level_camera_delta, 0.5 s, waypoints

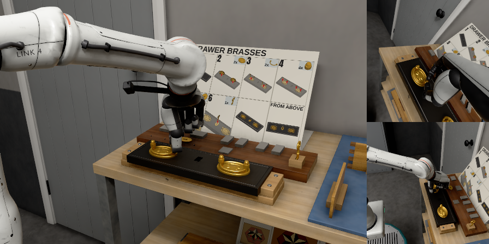R -34 411 853, 0 100 0, -4 0 100, 0, tips 22 52 155, 27 79 156, 9 63 102, -14 58 91, -31 57 82. Base. Camera 471, -1 37 93, 100 3 0

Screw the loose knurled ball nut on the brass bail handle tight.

R499500500500500500505t500495500i502504500m500500500r500500499l500500500
